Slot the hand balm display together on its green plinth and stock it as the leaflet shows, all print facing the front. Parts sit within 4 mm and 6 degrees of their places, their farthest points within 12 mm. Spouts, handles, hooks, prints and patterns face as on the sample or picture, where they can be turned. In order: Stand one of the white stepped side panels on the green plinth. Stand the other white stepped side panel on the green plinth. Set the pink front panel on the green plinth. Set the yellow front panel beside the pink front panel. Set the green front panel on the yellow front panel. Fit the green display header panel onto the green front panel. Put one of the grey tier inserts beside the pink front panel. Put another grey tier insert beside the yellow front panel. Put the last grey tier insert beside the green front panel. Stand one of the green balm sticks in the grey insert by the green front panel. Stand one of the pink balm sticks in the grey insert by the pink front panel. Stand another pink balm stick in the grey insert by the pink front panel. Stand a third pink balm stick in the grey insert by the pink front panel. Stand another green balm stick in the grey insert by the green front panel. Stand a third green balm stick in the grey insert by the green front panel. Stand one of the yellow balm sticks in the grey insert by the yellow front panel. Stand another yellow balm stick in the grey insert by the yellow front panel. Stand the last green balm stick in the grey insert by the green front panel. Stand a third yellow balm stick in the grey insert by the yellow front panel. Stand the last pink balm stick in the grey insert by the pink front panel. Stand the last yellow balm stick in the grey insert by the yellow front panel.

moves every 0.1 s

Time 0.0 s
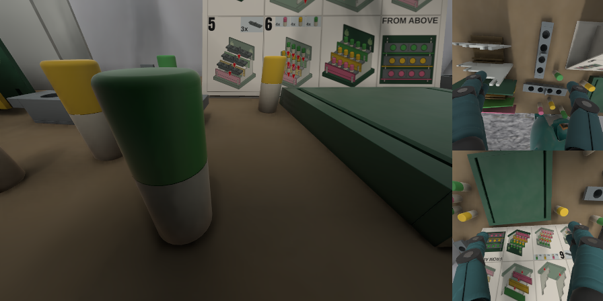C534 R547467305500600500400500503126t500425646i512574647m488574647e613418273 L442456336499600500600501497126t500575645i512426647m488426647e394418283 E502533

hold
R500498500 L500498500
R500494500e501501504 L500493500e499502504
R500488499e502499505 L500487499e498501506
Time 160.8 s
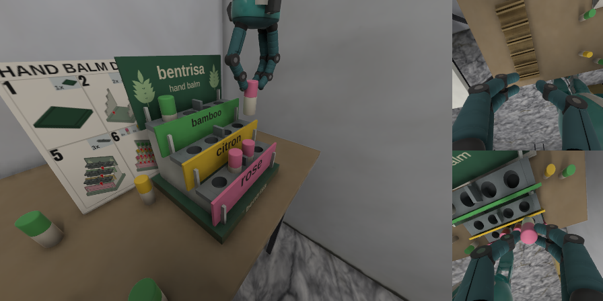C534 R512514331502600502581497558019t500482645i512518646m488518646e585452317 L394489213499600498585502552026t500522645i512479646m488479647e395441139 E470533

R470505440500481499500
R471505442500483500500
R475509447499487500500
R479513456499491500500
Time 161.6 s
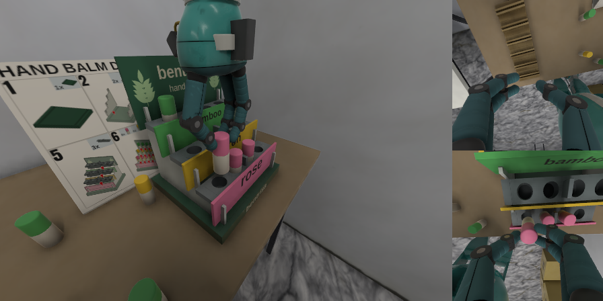C534 R498530301502600503562496578019t500482645i512518646m488518646e567459321 L394489213499600499585502552026t500522645i512479646m488479647e395442139 E470533

R500514501
hold
hold
hold
R498505500500500501500
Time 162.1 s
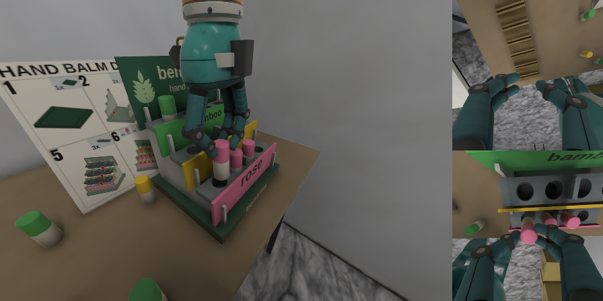C534 R498532302502600503562496579019t500482645i512518646m488518646e567461321 L394489213499600499585502552026t500522645i512479646m488479647e395442139 E470533

R497512500
R498517500
R499518500500501501500
R499517500
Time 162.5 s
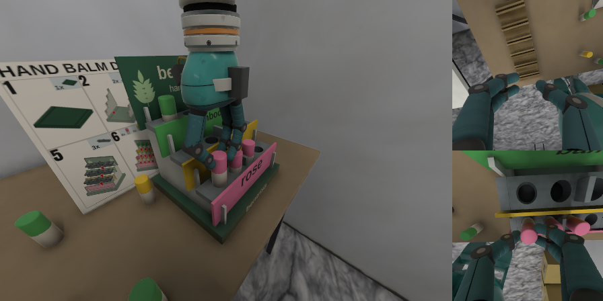C534 R498539302501600503562497578019t500482645i512518646m488518646e566465322 L394489213499600499585502552026t500522645i512479646m488479647e395442139 E470533

R500514501500500500500
R500509500
hold
hold
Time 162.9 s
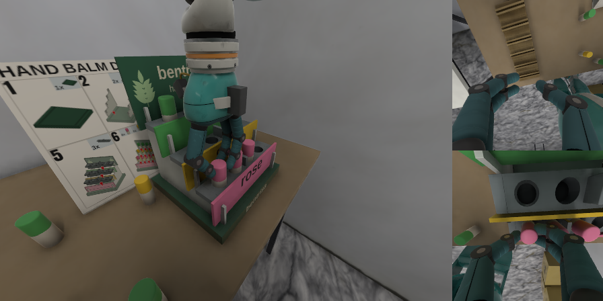C534 R497542302501600503562497578019t500482645i512518646m488518646e566468322 L394489213499600499585502552026t500522645i512479646m488479647e395442139 E470533

hold
R500500500t500505499i500496499m500496499
R500499500t500499500i500499500m500499500
Rt500499500i500502500m500502500
R500498500t500498500i500503500m500503500
R500495500t500497500i500504500m500504500
R500490500t500492500i500508500m500508500
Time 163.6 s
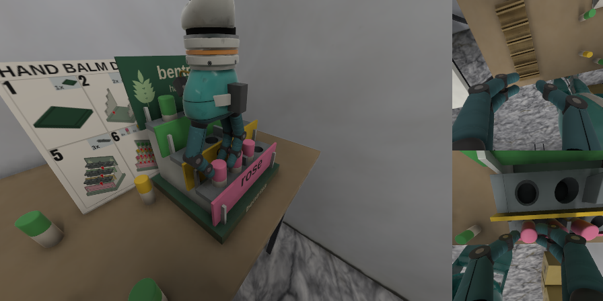C534 R497541302501600503562497578026t500479645i512521647m488521647e566467322 L394489213499600499585502552026t500522645i512479646m488479647e395442139 E470533

R500485500t500489500i500511500m500511500
R500482499t500491500
R497479494500502500500i500505500m500505500
R493480487500505500500
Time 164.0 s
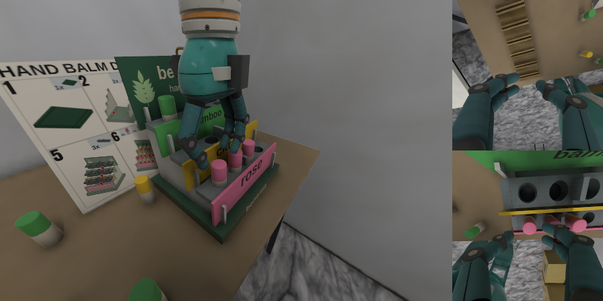C534 R497534301501600503563497577046t500468646i512531647m488531647e566463322 L394489213499600499585502552026t500522645i512479646m488479647e395442139 E470533

R487490475500511500500t500499500e478493500
R482502464499519500500
R479509459499528500500
R478511457499534501500
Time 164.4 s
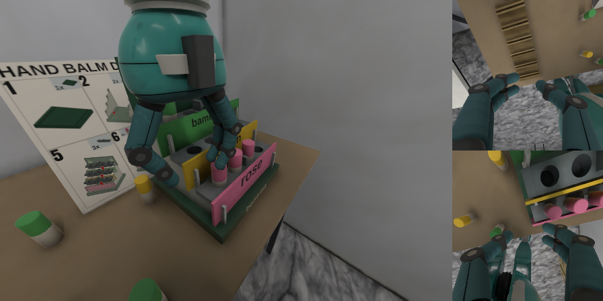C534 R491532289501600502579498562047t500467646i512532647m488532647e553463321 L394490213499600499585502552026t500522645i512479646m488479647e395442139 E470533

R478513456500535501500
R479516457500533501500
R481519462499527501500
R485521471499519501500
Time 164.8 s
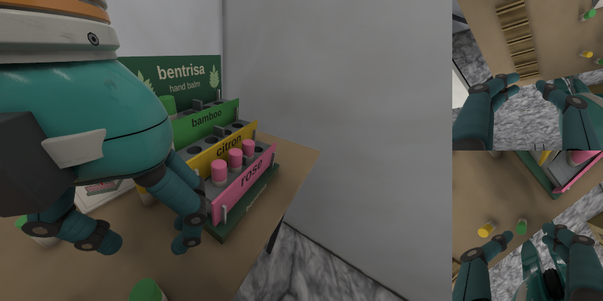C534 R481540269500600502599499513047t500467646i512532647m488532647e534471317 L394490213499600499585502552026t500522645i512479646m488479647e395442139 E470533

R491522483500512501500
R497521493500505500500
R499514498
hold
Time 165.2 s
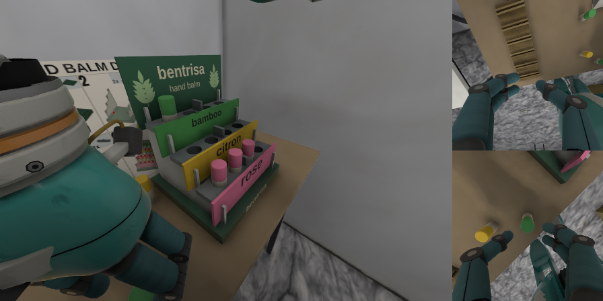C534 R478548264500600502600500502047t500467646i512532647m488532647e529477315 L394489213499600499585502552026t500522645i512479646m488479647e395442139 E470533

hold
hold
R501507501t500505500i500495500m500495500
R501515502
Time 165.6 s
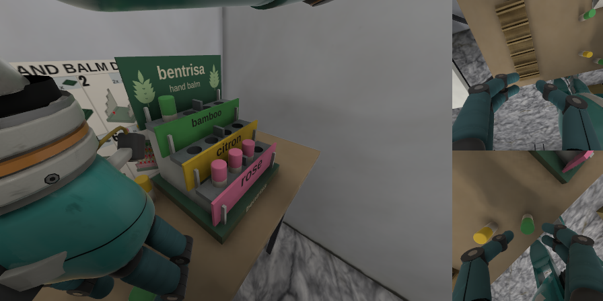C534 R478550264500600502600500502043t500470646i512530647m488530647e530478315 L394489213499600499585502552026t500522645i512479646m488479647e395442139 E470533

R500521501t500505500i500495500m500495500e500510499
R500521500t500505500i500495500m500495500e499510498
R500513500t500505500i500495500m500495500
R500504500t500505500i500495500m500495500
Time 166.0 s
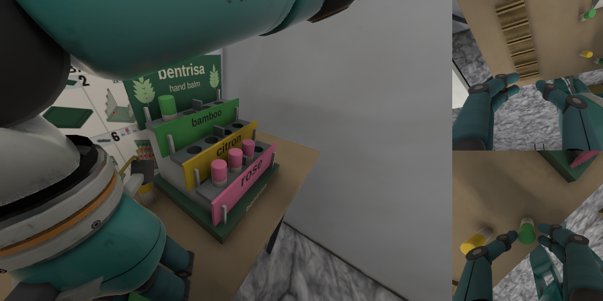C534 R478557264500600502600500502031t500476646i512524647m488524647e529482314 L394489213499600499585502552026t500522645i512479646m488479647e395442139 E470533

Rt500505500i500495500m500495500
Rt500505500i500495500m500495500
R500500500500501500500t500505500i500495500m500495500
R500499500t500501500i500495500m500495500
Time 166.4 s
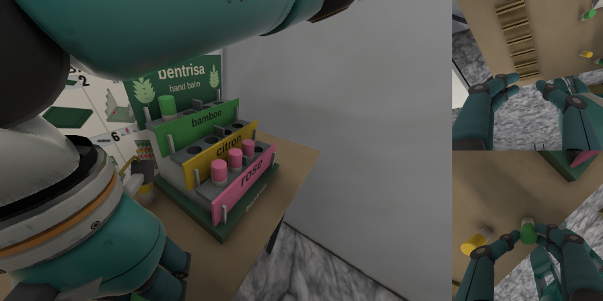C534 R478557264500600502600500502022t500480646i512519647m488519647e529482314 L394489213499600499585502552026t500522645i512479646m488479647e395442139 E470533

R500494500i500498500m500500499
R500487500t500506498i500497499m500497499
R500476500500502500500t500511496i500495498m500494498
R500465500500505500500t500513495i500492497m500491497
